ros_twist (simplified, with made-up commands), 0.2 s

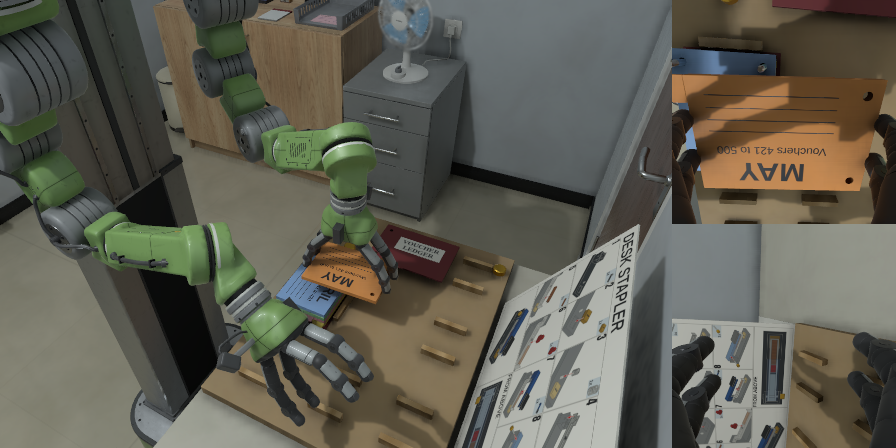R 549 -241 1019, 81 -14 -57, -58 -10 -81, 114, tips 18 -65 147, 18 65 147, -18 65 147, -18 -65 146. L 439 27 967, 1 0 -100, 100 6 1, 126, tips 18 79 143, 18 -80 143, -18 -80 143, -18 79 143. Base. Camera 744 -540 1619, -39 66 -64, 87 49 -3

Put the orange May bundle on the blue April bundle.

right_twist: {linear: {x: 0.000, y: 0.000, z: 0.000}, angular: {x: 0.00, y: 0.00, z: 0.00}}
right_gripper: {position: 0.114}
right_thumb: {thumb_x: 0.000, thumb_y: 0.000, thumb_z: 0.000}
right_index: {index_x: 0.000, index_y: 0.000, index_z: 0.000}
right_middle: {middle_x: 0.000, middle_y: 0.000, middle_z: 0.000}
right_ring: {ring_x: 0.000, ring_y: 0.000, ring_z: 0.000}
left_twist: {linear: {x: -0.061, y: -0.010, z: 0.015}, angular: {x: 0.00, y: 0.02, z: 1.50}}
left_gripper: {position: 0.126}
left_thumb: {thumb_x: 0.000, thumb_y: 0.000, thumb_z: 0.000}
left_index: {index_x: 0.000, index_y: 0.000, index_z: 0.000}
left_middle: {middle_x: 0.000, middle_y: 0.000, middle_z: 0.000}
left_ring: {ring_x: 0.000, ring_y: 0.000, ring_z: 0.000}
cmd_vel: {linear: {x: 0.000, y: 0.000}, angular: {z: 0.00}}
